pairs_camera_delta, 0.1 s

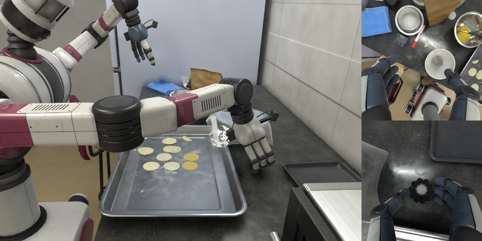R 226 114 831, 36 82 45, 23 39 -89, 53, tips 0 -37 145, 23 34 147, 0 34 147, -23 34 147. L -141 -259 1173, 29 82 50, 44 35 -83, 99, tips 0 59 145, 23 -58 147, 0 -58 146, -23 -58 147. Camera 460, 0 -92 -40

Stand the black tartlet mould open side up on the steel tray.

R: position x=+1 y=+2 z=+1 rotation rx=+0.1 ry=+0.0 rz=-0.1 grip=-6 thumb thumb_x=+0 thumb_y=+5 thumb_z=-1 index index_x=+0 index_y=-3 index_z=+0 middle middle_x=+0 middle_y=-3 middle_z=+0 ring ring_x=+0 ring_y=-3 ring_z=+0 | L: position x=+0 y=+0 z=+0 grip=+1 thumb thumb_x=+0 thumb_y=+0 thumb_z=+0 index index_x=+0 index_y=+0 index_z=+0 middle middle_x=+0 middle_y=+1 middle_z=+0 ring ring_x=+0 ring_y=+0 ring_z=+0
